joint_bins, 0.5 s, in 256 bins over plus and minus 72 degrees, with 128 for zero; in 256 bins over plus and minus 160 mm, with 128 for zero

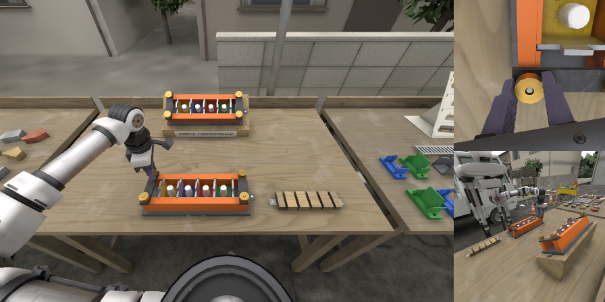R joints -88 94 85 110 85 93 54, 631 256 89, 0 1 -100, -97 -24 0, 27. Torso joints 599. Base. Head 0 45. Camera 251 0 573, 71 0 -71, 0 -100 0

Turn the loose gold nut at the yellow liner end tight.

128 125 126 129 131 131 227 52 129 128 128 128 128 128
